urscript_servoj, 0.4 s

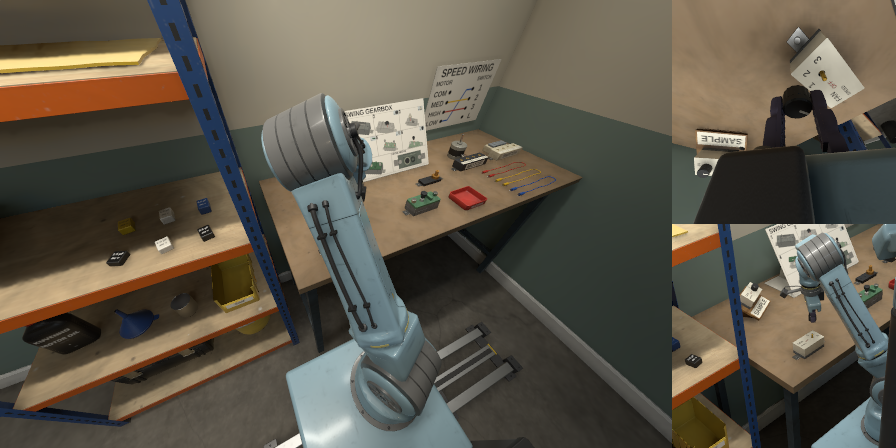R joints -27 29 -56 112 12 64 65, 484 -114 107, 0 0 -100, -81 59 0, 27. Torso joints 464. Camera 14 151 593, 64 -29 -71, -42 -91 0
servoj([-0.4640, 0.5061, -0.9749, 1.9568, 0.2170, 1.1165, 1.1334])
rq_move(161)
set_torso([0.464])

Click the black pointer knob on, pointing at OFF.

servoj([-0.5928, 0.4983, -1.0664, 2.0612, 0.2684, 1.0689, 1.3532])
rq_move(198)
